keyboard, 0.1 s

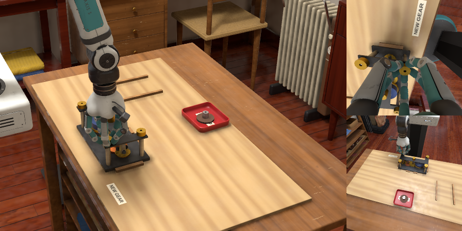R -166 880 1295, 0 100 0, -95 0 33, 19, tips 0 -16 146, 18 -6 145, 11 15 146, -10 14 146, -16 -5 146. Base. Camera 1748, 1 53 85, 100 -1 0

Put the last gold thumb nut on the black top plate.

> s1 e11 x15
